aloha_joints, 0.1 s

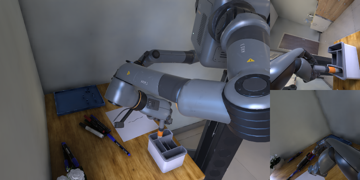R joints -21 16 -27 123 44 -35 33, 431 -5 129, 4 90 -42, 100 -4 0, 42, tips 17 17 124, 26 76 124, 6 76 125, -13 40 67. L joints 13 82 -36 129 122 -99 -155, 239 243 156, -26 -53 -81, 96 -20 -18, 3, tips 17 -33 124, 25 -60 124, 6 -45 63, -14 -43 57. Torso joints 696. Base. Camera 306 766 625, 6 -83 -56, -99 -11 5
[0.222, 1.434, -0.628, 2.246, 2.131, -1.735, -2.701, 0.03, 0.017, -0.033, 0.124, 0.025, -0.060, 0.124, 0.006, -0.045, 0.063, -0.014, -0.043, 0.057, -0.362, 0.284, -0.473, 2.151, 0.768, -0.611, 0.578, 0.44, 0.017, 0.017, 0.124, 0.026, 0.076, 0.124, 0.006, 0.076, 0.125, -0.013, 0.040, 0.067, 0.696, 0.000, 0.000, 0.000]

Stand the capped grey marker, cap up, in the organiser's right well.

[0.220, 1.424, -0.636, 2.239, 2.118, -1.735, -2.704, 0.00, 0.021, -0.051, 0.117, 0.024, -0.042, 0.117, 0.006, -0.044, 0.064, -0.013, -0.043, 0.056, -0.362, 0.284, -0.473, 2.151, 0.769, -0.611, 0.578, 0.44, 0.016, 0.017, 0.124, 0.026, 0.076, 0.124, 0.006, 0.076, 0.125, -0.013, 0.040, 0.067, 0.696, 0.000, 0.000, 0.000]
